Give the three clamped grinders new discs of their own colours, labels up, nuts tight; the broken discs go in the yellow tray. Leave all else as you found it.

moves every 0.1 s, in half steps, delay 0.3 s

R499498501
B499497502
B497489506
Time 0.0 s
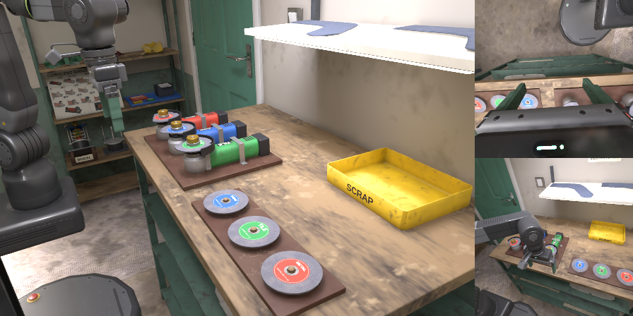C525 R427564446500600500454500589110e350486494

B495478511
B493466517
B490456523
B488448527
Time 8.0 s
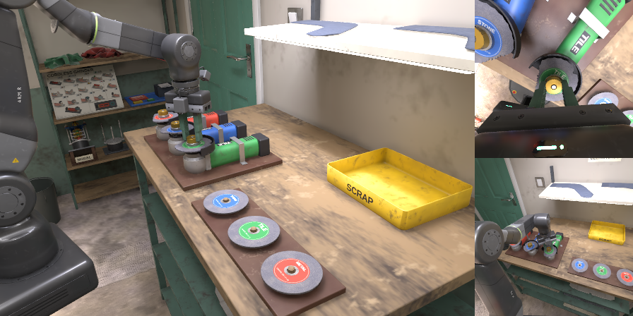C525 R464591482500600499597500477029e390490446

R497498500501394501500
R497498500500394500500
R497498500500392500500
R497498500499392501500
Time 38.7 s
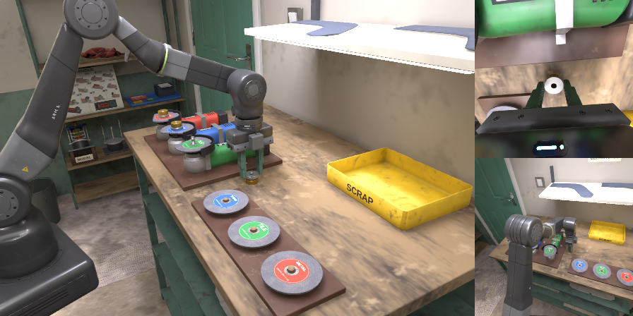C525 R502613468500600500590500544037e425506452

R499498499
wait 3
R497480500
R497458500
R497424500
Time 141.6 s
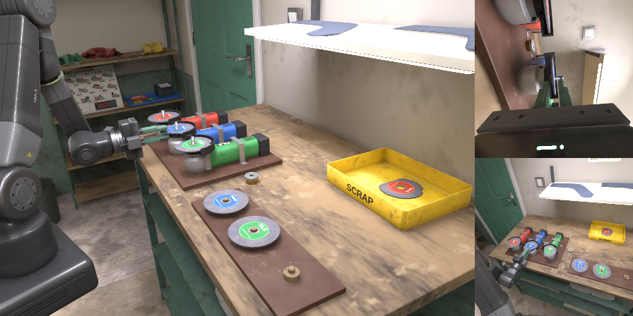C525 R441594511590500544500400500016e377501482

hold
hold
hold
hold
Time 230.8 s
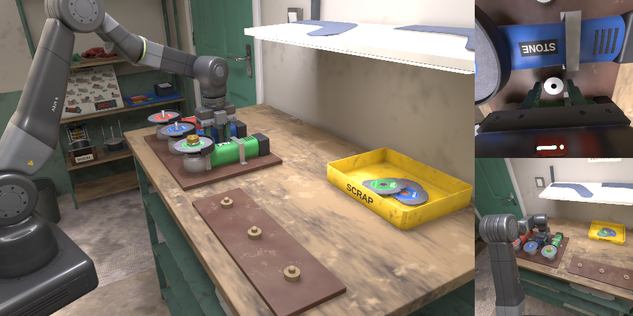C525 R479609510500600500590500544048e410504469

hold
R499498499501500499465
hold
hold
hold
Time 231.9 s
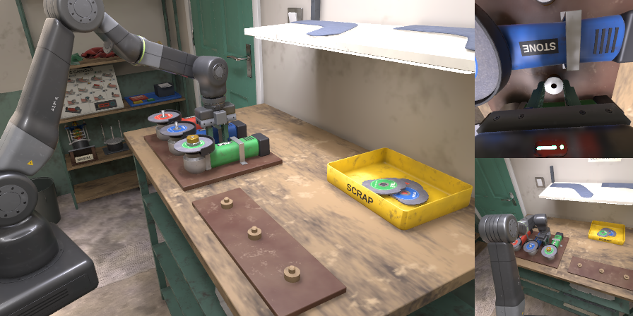C525 R479608510500600500590500544035e410504468

R487402502500480500500
R475424504500458500500
R458454507500430500500
R445476509500406500500
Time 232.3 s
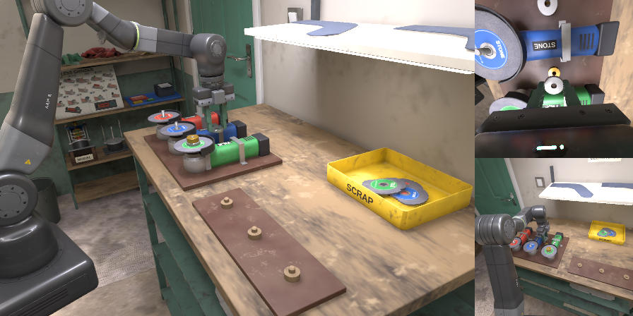C525 R478590510500600500587500549035e404499463

R438492511499394501500
R437496509499392501500
R439498509500394500500
R439496509500394500500
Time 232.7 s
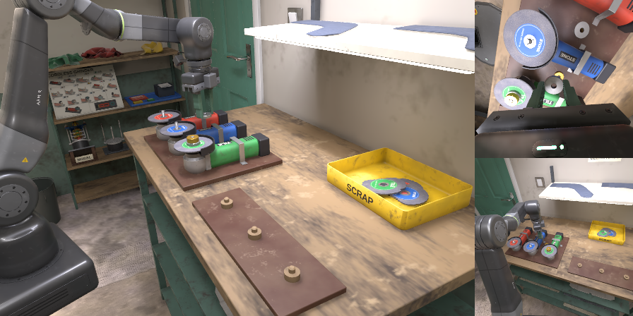C525 R468583512500600500542500591035e396495460

R439496509500394500500
R442500509500398500500
R456510506500422500500
R472518504500450500500
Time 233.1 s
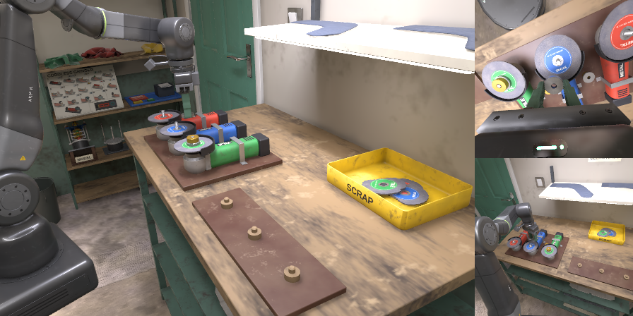C525 R455583514500600500465500594035e389492457

R486514501500476500500
hold
hold
hold
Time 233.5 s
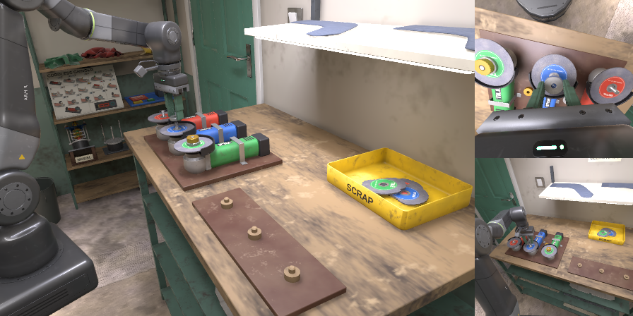C525 R448586515501600500430500572035e386491456

R499500499497500497500
R500504500493500493500
R499506501488500489500
R497504500487500488500
R499502499488500489500
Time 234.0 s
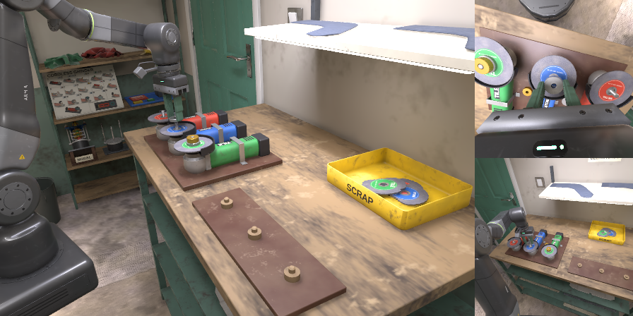C525 R448586515503600498430504572035e386491457

R499502499
R500504497
R501502496
R501500496
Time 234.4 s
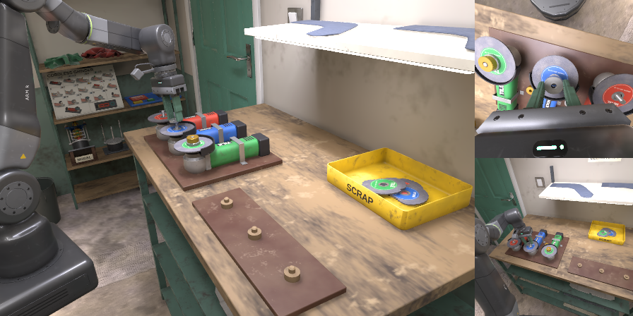C525 R448588515510599490431514571035e385492459

R501498496
R501500496503500503500
R500502497509500508500
R501504499512502511500
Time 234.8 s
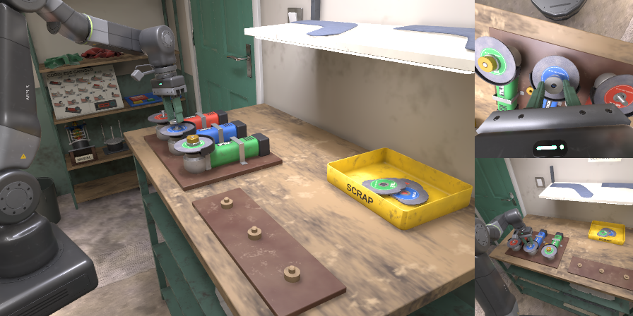C525 R448588515510599490431514571035e385492459

R500506500513500512500
R500508500510500510500
R499510499
R499510499503500500500
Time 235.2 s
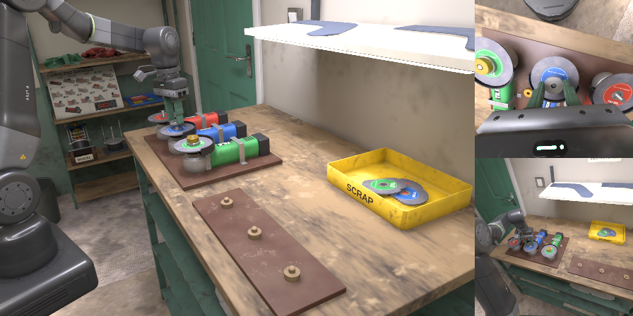C525 R448589515502600497430503572035e387492458

R499510499
R499508499
R499508499
R499506499
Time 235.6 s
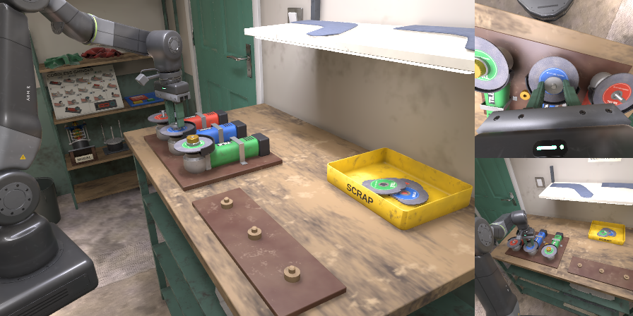C525 R448591515500600500430500572035e388492458

hold
R499500499
hold
hold
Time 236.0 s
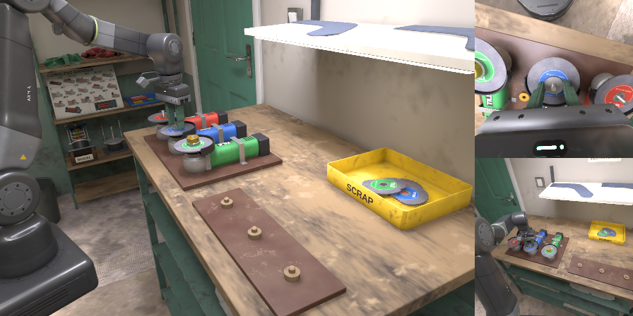C525 R448593515500600500430500572035e388492459

R499500499500500500513
hold
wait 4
R499490499
R499474499
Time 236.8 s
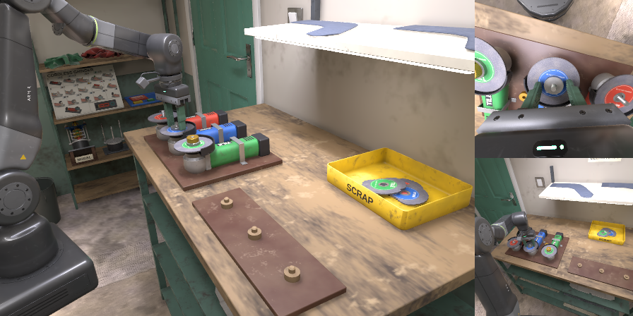C525 R448593515500600500430500572048e388492459

R501460499500498500496
R506454497500492500500
R521462495500474500500
R542478490500450500500
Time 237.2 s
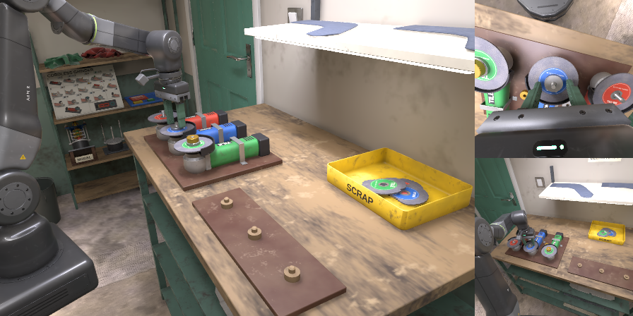C525 R448589515500600500430500571048e387492457

R560492488500432500500
R569498488500420500500
R570500486500414500500
R572500485500412500500
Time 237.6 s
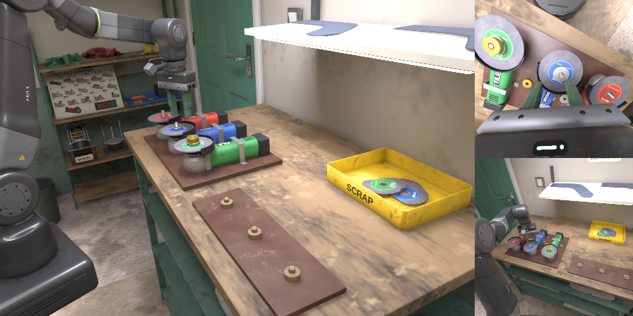C525 R457583514500600500411500545044e390492458

R569504485501416499500
R563514488501424499500
R548524490499442499500
R527530495499468499500
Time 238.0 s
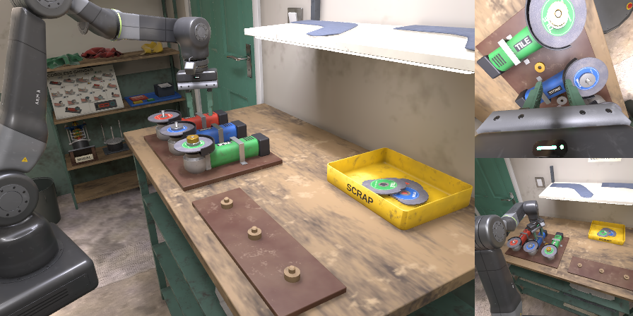C525 R472584511499600500401499484044e400497461

R508524497501486499500
R500512497
hold
hold
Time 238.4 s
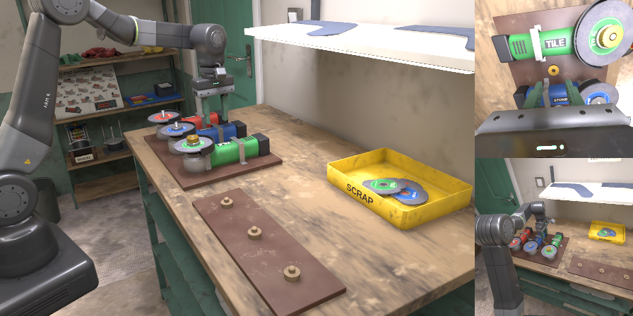C525 R479590510500600500410500457044e405500464

R497512500
R497530500
R499556499
R499574499
R499576499
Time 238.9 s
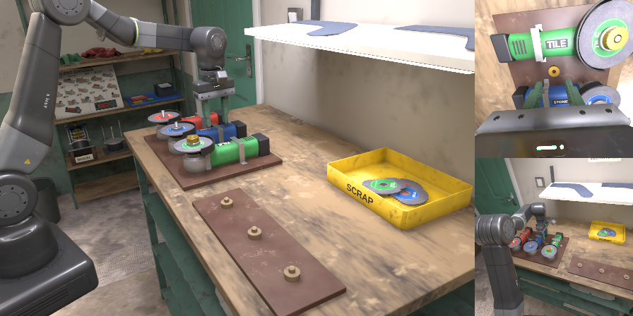C525 R479592510500600500410500457044e406500464

R499564499
R499546499
R499530499
R499512499
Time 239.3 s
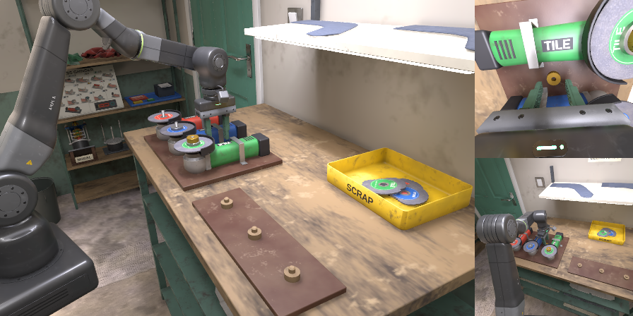C525 R479607510500600500410500457044e410504468

hold
hold
R497498500500500500460
R497500500500500500460
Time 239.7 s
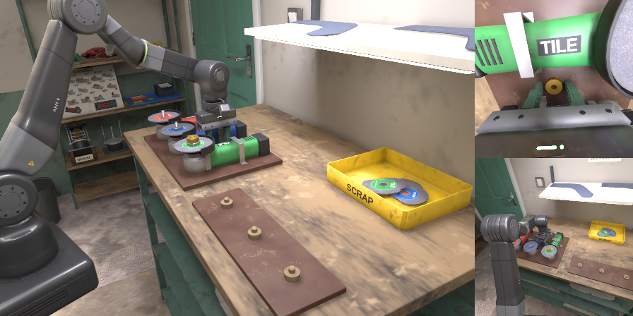C525 R479613510500600500410500457044e411505469

R499500499500500500460
hold
R499498499500500500460
R499498499500500500490
R500498500500500500490
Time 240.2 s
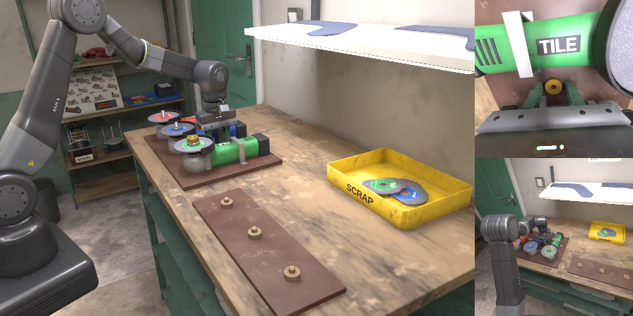C525 R479613510500600500410500457032e411505469

R500498500500500500490
hold
hold
hold
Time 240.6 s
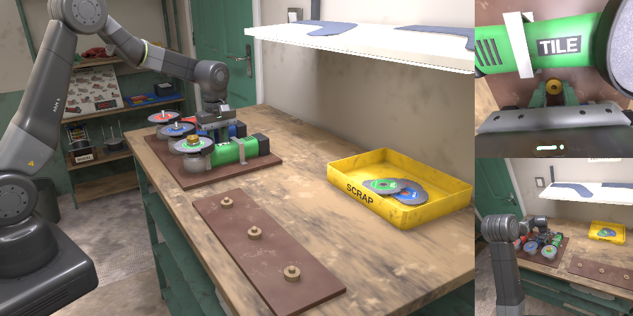C525 R479613510500600500410500457031e411505469

hold
R499478499
R499454499
R499418499
R497394500500498500500
R490392502500488500500
R482412502500474500500
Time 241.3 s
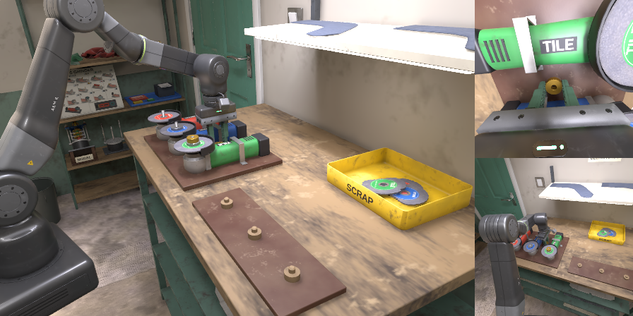C525 R479604510500600500410500457031e409503467

R463442504500442500500
R447468508500414500500
R437484509500398500500
R435492511500394500500
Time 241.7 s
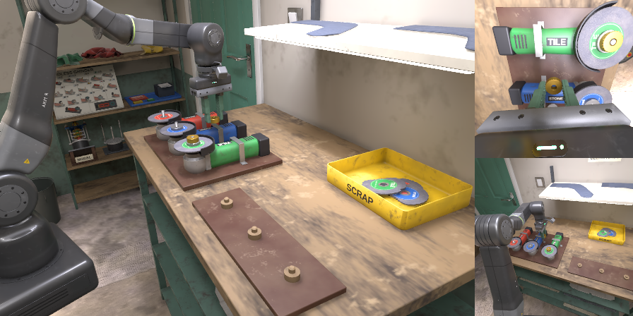C525 R475585510500600500422500438031e402498462

R435496511500394500500
R435498511500394500500
R437498509500394500500
R439500509500398500500
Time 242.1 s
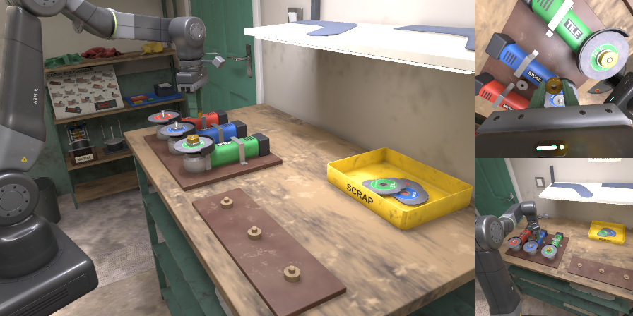C525 R462583513500600500487500401031e393494459

R454508506501422501500
R472516504501452501500
R487512502500478500500
R496504499
